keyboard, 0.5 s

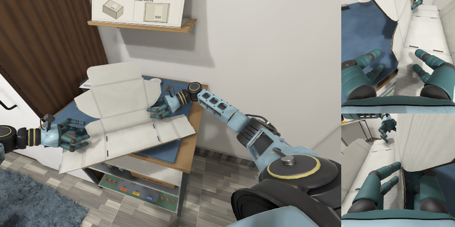R -88 440 475, -91 30 -29, -28 10 96, 0, tips 19 0 128, 19 12 130, -19 8 129, -19 -4 130. L -349 458 371, 73 47 50, 56 2 -83, 65, tips 19 41 125, 19 -41 124, -19 -40 124, -19 41 125. Base. Head -33 43. Camera 505, 0 68 73, 100 0 0

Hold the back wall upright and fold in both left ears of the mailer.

R> index 1 0 0 middle 1 0 -1 ring 1 1 -1 L> d34 s36 x1
